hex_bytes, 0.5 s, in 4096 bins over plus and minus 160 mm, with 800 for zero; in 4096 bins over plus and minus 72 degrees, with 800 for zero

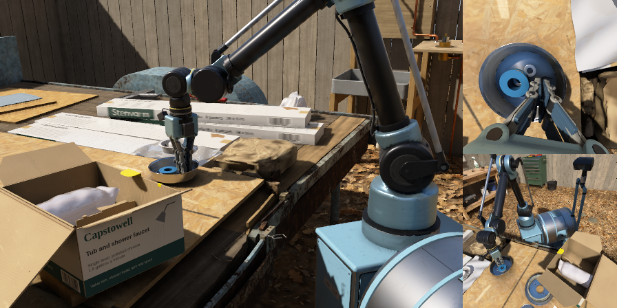R -153 511 1343, 0 100 0, 82 0 57, 3. Camera 594, -1 33 94, 100 2 0

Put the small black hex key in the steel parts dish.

8007FE807800800800D91
